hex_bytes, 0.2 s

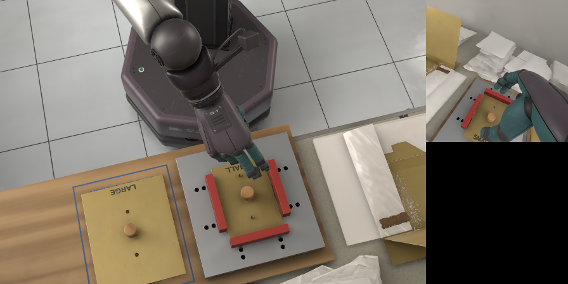R 69 891 372, 38 92 5, 29 -6 -96, 73, tips 15 3 124, 24 91 126, 6 90 125, -10 40 66, -22 39 60. Camera 1094, 0 92 39, 100 0 0

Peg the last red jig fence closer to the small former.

done
